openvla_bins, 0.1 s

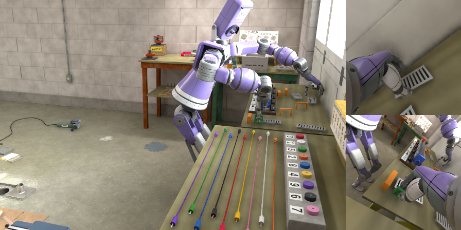R 462 5 1798, 0 95 31, 27 -30 92, 6, tips 16 36 125, 24 58 125, 6 56 125, -10 40 65. L 934 -136 2234, 0 95 31, -93 -11 35, 67, tips 15 -6 124, 24 -88 126, 6 -88 126, -10 -40 66. Base. Camera 1499, 0 -95 -31

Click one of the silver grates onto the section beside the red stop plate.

129 116 127 128 128 128 0 128 128 128 128 128 128 128 127 128 128 128 127 128 128 128 128 128 128 180 128 128 128 128 128 128 128 128 128 128 128 128 128 128 128
